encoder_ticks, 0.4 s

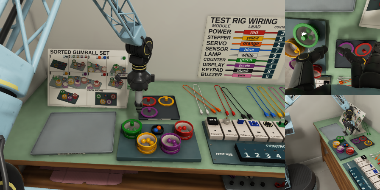R joints 1 49 -17 95 21 39 -34, 748 -162 109, -1 0 -100, 100 8 -1, 27, tips 0 -27 176, 30 123 159, 0 24 178, -30 124 158. Torso joints 589. Camera -47 -240 679, 84 7 -54, 9 -100 1
2061,2610,1854,3134,2286,2487,1666,27,0,-27,176,30,123,159,0,24,178,-30,124,158,589

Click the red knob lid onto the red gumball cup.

2081,2724,1852,2903,2273,2595,1714,27,0,-27,176,30,124,157,0,24,178,-30,124,157,589
